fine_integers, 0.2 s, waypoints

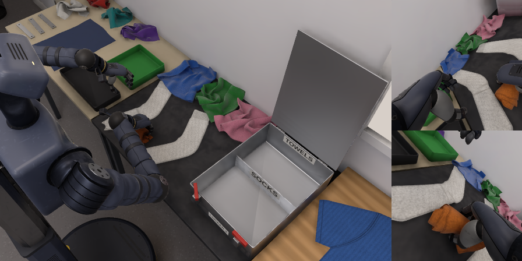R 435 135 816, 0 0 -100, 97 25 0, 22, tips 15 26 125, 21 63 126, 4 63 125, -13 57 123, -27 58 109. L 468 269 965, 0 0 -100, -98 19 0, 50, tips 15 -14 124, 21 -79 125, 4 -79 125, -12 -80 121, -28 -82 109. Base. Camera -26 -738 2062, 41 46 -79, 73 -68 -1
43459,13451,81643,19264,24770,43,2169,1503,2594,12513,2100,6255,12552,406,6270,12516,-1307,5717,12251,-2717,5767,10936,46807,26938,96455,-19946,24235,7,4994,1499,-1438,12408,2086,-7931,12540,384,-7933,12505,-1248,-7987,12140,-2770,-8156,10891,0,0,0

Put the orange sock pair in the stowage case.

43468,13466,82128,19266,24772,31,668,1508,3037,12448,2097,5975,12514,414,6110,12435,-1283,5540,12198,-2706,5764,10937,46829,26941,96449,-19946,24235,10,4951,1471,-1486,12388,2087,-7969,12519,387,-7927,12509,-1226,-7918,12135,-2761,-8162,10888,2,5,-1
